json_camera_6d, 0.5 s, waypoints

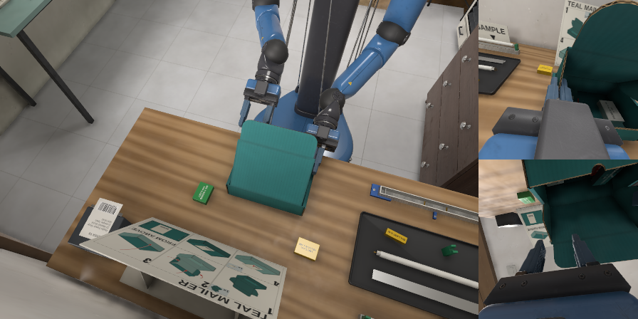R 38 -96 853, -29 95 -11, 94 27 -20, 54. L 204 26 852, -33 90 -28, -94 -28 21, 6. Base. Camera 1680, -5 -48 -88
{"right": {"position": [0.038, -0.096, 0.853], "rotation": [0.157, 0.163, 0.974, 0.943, 0.269, -0.197], "gripper": 0.054}, "left": {"position": [0.204, 0.026, 0.852], "rotation": [-0.114, -0.329, -0.938, -0.936, -0.281, 0.212], "gripper": 0.006}, "base": [0.000, 0.000, 0.000]}

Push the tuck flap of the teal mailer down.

{"right": {"position": [0.113, -0.159, 0.739], "rotation": [-0.303, 0.046, 0.952, 0.945, 0.147, 0.294], "gripper": 0.054}, "left": {"position": [0.203, 0.026, 0.852], "rotation": [-0.114, -0.328, -0.938, -0.936, -0.281, 0.212], "gripper": 0.000}, "base": [0.000, 0.000, 0.000]}
